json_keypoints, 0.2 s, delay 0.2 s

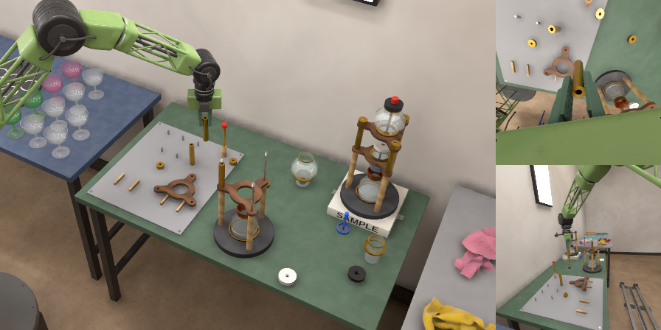R 959 56 266, 1 0 -100, 96 -29 1, 19. Base. Camera 559 -1426 1556, 26 67 -69, 95 -32 4
{"arm": {"points": [957.7, 56.0, 386.1, 940.2, 61.9, 265.9, 977.6, 50.5, 266.3]}, "base": [0.0, 0.0, 0.000]}

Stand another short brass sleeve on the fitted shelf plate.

{"arm": {"points": [997.5, -22.3, 445.4, 983.8, -20.3, 325.2, 1014.8, -23.5, 325.7]}}
